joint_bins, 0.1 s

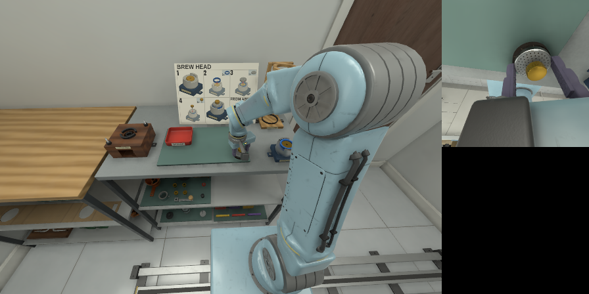R joints -7 13 9 122 -16 52 -19, 430 102 33, 0 1 -100, 39 -92 -1, 53. Torso joints 349. Base. Camera 20 181 516, 68 -3 -73, -4 -100 0

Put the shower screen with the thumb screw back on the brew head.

128 128 128 128 128 129 128 166 128 128 128 128
